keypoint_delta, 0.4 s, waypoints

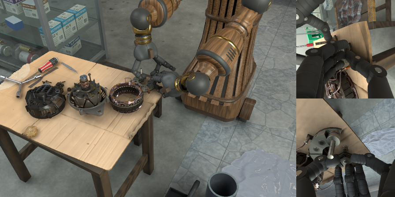R -12 712 898, 10 98 -18, 88 0 47, 17, tips 0 -19 129, 23 99 132, 0 16 131, -23 102 130. L 18 716 853, -55 54 64, 34 84 -42, 0, tips 0 7 144, 23 -5 146, 0 -7 147, -23 -8 147. Camera 1242, -1 68 74, 100 2 0

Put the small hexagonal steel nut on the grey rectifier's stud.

R503524495504499501496499497t500500500i500504496m500500499r500502499 L500501500501501501500501501t500499500i500500500m500504499r500503498
